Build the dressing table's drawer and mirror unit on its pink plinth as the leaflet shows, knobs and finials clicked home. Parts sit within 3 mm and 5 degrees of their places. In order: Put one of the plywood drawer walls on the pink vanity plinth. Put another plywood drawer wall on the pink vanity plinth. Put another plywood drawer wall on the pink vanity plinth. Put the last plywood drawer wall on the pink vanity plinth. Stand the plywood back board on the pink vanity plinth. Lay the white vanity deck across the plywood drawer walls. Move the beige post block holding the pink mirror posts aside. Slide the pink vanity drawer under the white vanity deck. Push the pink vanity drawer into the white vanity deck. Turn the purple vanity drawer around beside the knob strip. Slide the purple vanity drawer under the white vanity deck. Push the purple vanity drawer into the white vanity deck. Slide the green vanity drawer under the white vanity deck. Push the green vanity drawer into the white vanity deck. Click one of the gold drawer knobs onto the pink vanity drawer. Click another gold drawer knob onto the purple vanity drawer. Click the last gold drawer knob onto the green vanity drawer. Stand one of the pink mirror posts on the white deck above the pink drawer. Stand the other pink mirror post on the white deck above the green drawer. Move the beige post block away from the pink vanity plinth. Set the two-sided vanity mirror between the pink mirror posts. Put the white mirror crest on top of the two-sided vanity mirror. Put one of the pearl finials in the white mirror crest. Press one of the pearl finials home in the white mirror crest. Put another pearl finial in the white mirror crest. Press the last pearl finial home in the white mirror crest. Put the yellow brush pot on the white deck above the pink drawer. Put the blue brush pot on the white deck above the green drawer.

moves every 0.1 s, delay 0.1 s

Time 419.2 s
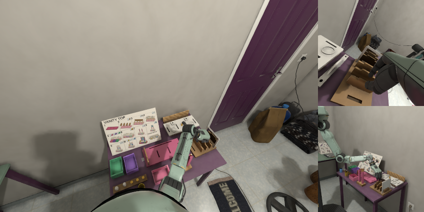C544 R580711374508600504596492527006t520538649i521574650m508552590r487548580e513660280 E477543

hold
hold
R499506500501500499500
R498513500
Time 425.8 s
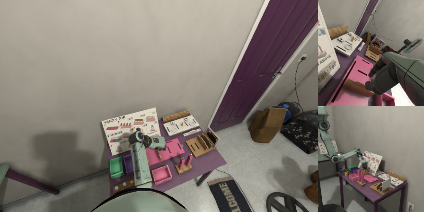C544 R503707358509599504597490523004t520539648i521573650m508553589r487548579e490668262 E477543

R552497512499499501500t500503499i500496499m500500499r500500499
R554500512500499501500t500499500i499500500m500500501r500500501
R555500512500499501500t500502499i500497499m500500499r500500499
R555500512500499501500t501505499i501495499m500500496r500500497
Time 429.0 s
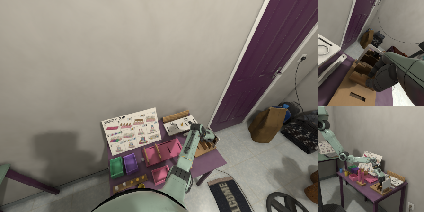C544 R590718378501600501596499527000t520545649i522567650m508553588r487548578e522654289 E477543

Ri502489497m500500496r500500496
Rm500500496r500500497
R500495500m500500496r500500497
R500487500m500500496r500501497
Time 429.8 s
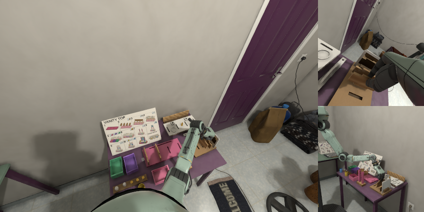C544 R587708378501600501596499527000t519545649i522567651m508553578r487550570e520655288 E477543

R448501490t502511497m500501498r500501498
R444504490500501499500
R445505490500501499500
R445506490500501499500
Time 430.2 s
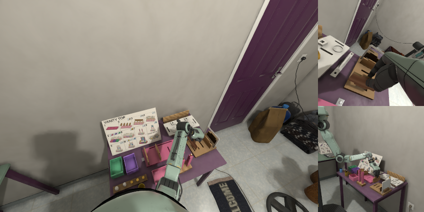C544 R565708373503600502597496526000t520545649i522567651m508554576r487551568e510661280 E477543

R445506489
R444506489499501500500
R445505490499501500500
R446505490500501500500
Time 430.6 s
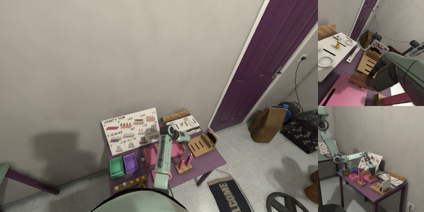C544 R540710369505600502597495524000t520545649i522567651m508554576r487551567e500665272 E477543

R453505491500501500500
R464504493
R477503496499500500500
R490502499
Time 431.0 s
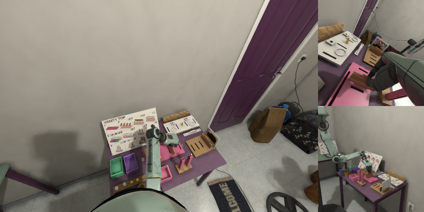C544 R522712365506600503597493523000t520545649i522567651m508554576r487551567e495667267 E477543

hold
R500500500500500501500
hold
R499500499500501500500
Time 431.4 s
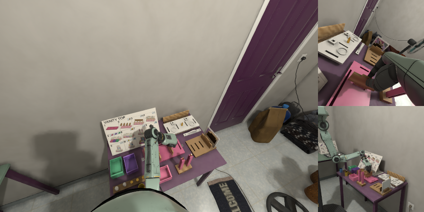C544 R521712365506600502597494523000t520545649i522567651m508554576r487551567e494667267 E477543

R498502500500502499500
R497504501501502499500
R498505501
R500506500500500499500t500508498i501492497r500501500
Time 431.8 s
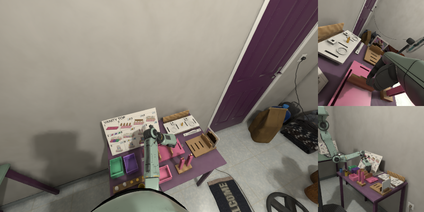C544 R520713365507600503598493521000t520549648i523563650m508554576r487551567e494667267 E477543

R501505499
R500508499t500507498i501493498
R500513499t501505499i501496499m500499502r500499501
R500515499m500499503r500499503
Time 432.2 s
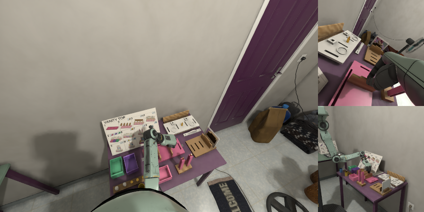C544 R520715366508600504597491521000t519549648i523562650m508554576r487552567e493667268 E477543

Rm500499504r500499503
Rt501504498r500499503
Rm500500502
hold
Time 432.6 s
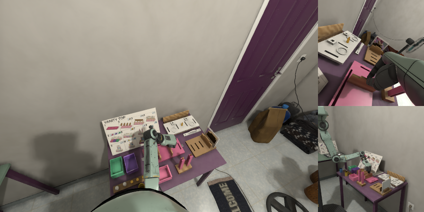C544 R521715366508600504597491521000t519549648i523563650m508553580r487550571e494667268 E477543

Rt501503500i500496499
Rt501501501i500497499m500500499r500500499
R500512498t501500500
Ri501496498
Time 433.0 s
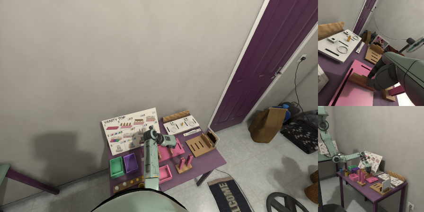C544 R520717365508600503597492521000t518544649i522567651m508553580r487550571e493667267 E477543

Rt501502499i501497499
Ri501498499
Rt501499499i500502499m500500501r500500501
Rt501494499i499507498m500499505r500499504
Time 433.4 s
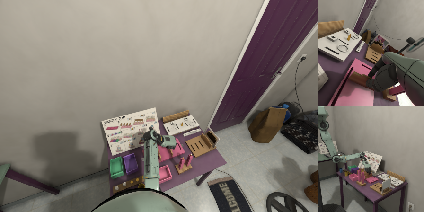C544 R520718365508600503597492521000t518544649i523567651m508553580r487550571e493667267 E477543

Rt501491499i498510498m500499506r500499506
Rt500493500i498508500m500500506r500499506
Rt500498500i499503501m500499504r500500504
Rt500500501m500500503r500500503
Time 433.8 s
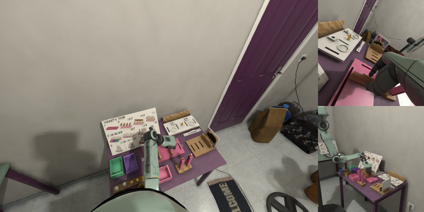C544 R520718365507600503597492521010t519536648i521577649m508552587r487549577e493667267 E477543

Rm500501502
hold
R500494500t500501500
R500484500
R505476501t500501500i500498501m500500501
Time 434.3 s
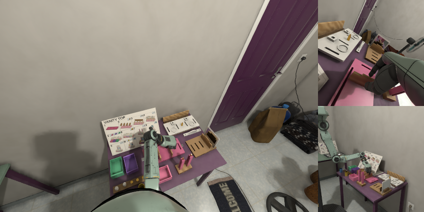C544 R520717365508600503597492521009t519536649i521576650m508553589r487549579e493667267 E477543

R515471503499500498500t500505499i500498500m499500500
R528478506498499496500t500501500i500499500
R540492510498498494500
R548502511498498493500
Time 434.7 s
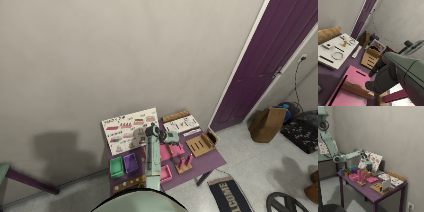C544 R527706367510599502597490522006t519539648i521574650m508553589r487549579e495666270 E477543

R551504511497498493500
R551504511497498492500
R550503511498498492500
R550504511499498492500
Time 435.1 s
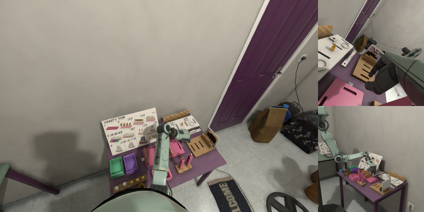C544 R549707371520598498595481525007t519538649i521575650m507553589r487549579e500664275 E477543

R550504511499498492500
R550504511498498492500
R550504511498497492500
R550504511498497492500
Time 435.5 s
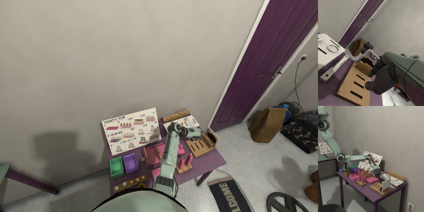C544 R572709376531595495591472529007t519538649i521575650m507553589r487549579e506660283 E477543

R548504510498498492500
R542503509499498493500
R532503507500498495500
R520502505500499497500
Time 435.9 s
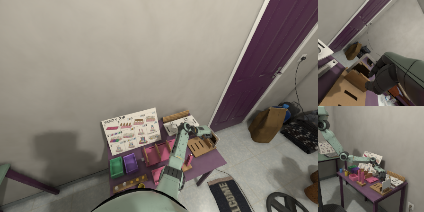C544 R594710380541591492587464533007t519538649i521575650m507553589r487549580e515654291 E477543

hold
hold
R499500500
hold
